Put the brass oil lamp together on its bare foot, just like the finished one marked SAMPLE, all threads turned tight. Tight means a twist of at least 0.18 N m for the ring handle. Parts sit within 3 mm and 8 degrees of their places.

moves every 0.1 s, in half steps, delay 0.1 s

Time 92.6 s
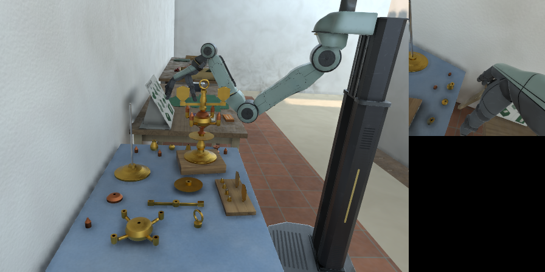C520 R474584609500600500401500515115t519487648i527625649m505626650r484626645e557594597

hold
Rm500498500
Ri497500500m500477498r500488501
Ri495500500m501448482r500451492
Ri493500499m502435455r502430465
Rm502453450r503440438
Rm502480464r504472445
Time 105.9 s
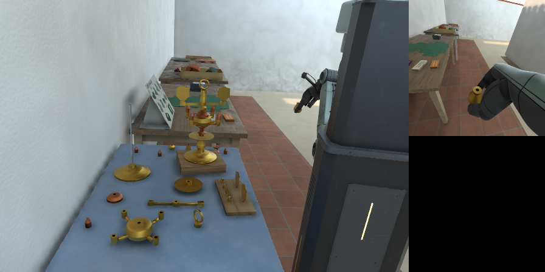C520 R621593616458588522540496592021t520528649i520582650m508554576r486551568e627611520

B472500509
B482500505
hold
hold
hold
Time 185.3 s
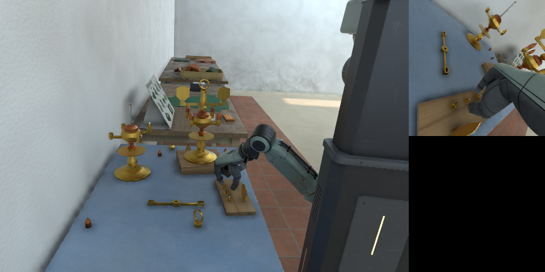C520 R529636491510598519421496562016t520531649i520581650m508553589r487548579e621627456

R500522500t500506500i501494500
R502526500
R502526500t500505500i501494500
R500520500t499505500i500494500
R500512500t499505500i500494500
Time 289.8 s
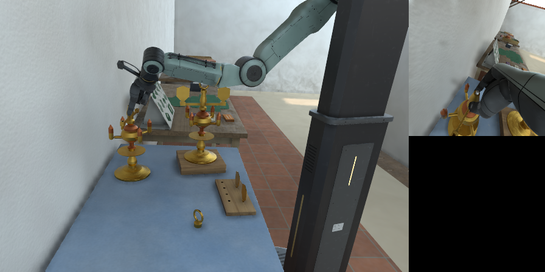C520 R432581530465594498490498599014t520533648i521578650m509554576r486552567e542536521

R504500499t500499500i500501500
R520498498501498496500t500495500i499505500m500500501r500500501
R540500496502496491500t500491500i499509500m500499506r500498505
R561512488502494489500t500489500i499512500m500500507r500499506
R577524478503492485500t500488500i500512500m499500507r500499506
R585534475503488483500t500489500i500512500m499500507r500499506
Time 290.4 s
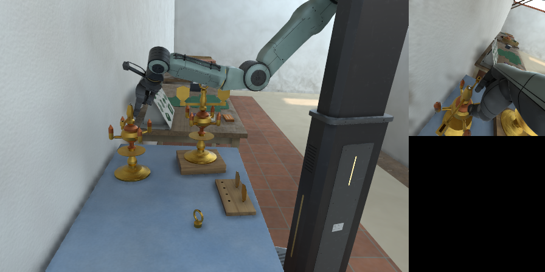C520 R442582528471596499486497599029t520524648i519589650m509553582r486550572e551544521

R583542475503486483500t500492500m500499506r500499505
R578552482505488483500i500504500r500498505
R571554490505488483500m500500502r500499503
R556544495502490487500
R538530496500494492500
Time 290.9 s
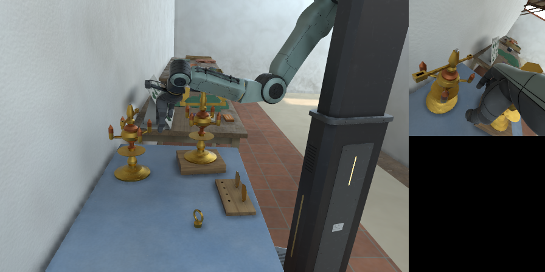C520 R464595523486599500474497597043t520514648i520598650m508553589r486548579e566553523

R518516498
hold
R500500500500500498500
hold
B500500501
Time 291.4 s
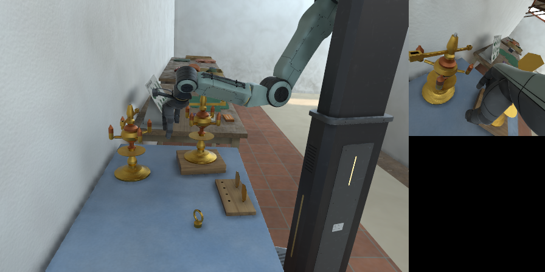C520 R468598523489599500472497596043t520514648i520598650m508553589r486548580e567554523

B498500506
R500500500 B495500517
B492500529
B490500539
R501500496 B487499547
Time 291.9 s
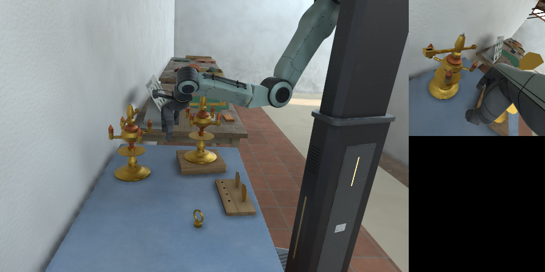C520 R469598511489599499466498594043t520514648i520598650m508553589r486548580e568554516

B485499554
B484499558
B483499560
B483499559
B485499555
